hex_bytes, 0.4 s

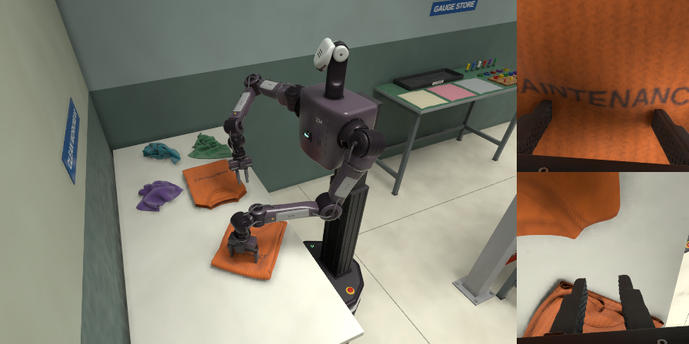R -105 1000 1263, 12 95 -29, 92 0 38, 30. L -92 1100 871, 0 100 0, 95 0 -31, 97. Base. Camera 1921, -2 60 80, 100 3 0

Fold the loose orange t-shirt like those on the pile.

800800800800800800BA18157947FA8048059B01D7800800800
